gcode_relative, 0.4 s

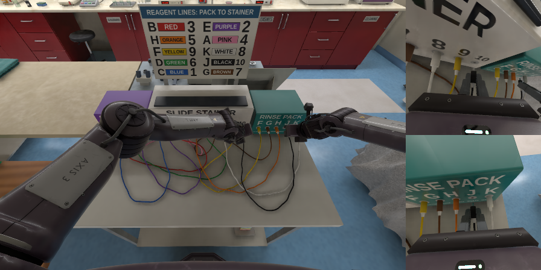R 642 -392 61, 57 0 -82, 0 -100 0, 12. L 641 -180 58, 57 -37 -73, 1 -89 46, 12. Base. Head 0 50. Camera 134 -3 661, 64 0 -77, 0 -100 0

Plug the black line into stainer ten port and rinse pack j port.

T1 G91 G1 X7.8 Y0.5 Z0.0 A0.0 B0.0 C0.2 S0.1
T2 G91 G1 X7.8 Y0.4 Z0.0 A0.0 B0.0 C0.0 S0.2
